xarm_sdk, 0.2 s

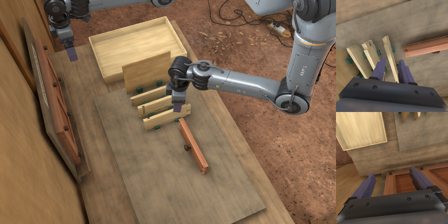R 582 -270 277, 0 0 -100, 0 100 0, 94. L 268 19 129, 4 -3 -100, 39 92 -1, 36. Base. Camera 557 682 1180, -19 -51 -84, -93 36 -1
right.set_servo_cartesian([582.0, -269.9, 276.7, -180.0, 0.1, -180.0])
right.set_gripper_position(850)
left.set_servo_cartesian([268.1, 18.9, 128.7, -179.4, 2.5, 156.8])
left.set_gripper_position(329)
base.move(0.0, 0.0, 0.0)

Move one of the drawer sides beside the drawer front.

right.set_servo_cartesian([582.0, -270.0, 276.8, -180.0, 0.0, -180.0])
left.set_servo_cartesian([269.2, -34.3, 123.7, -179.7, 0.5, 174.3])
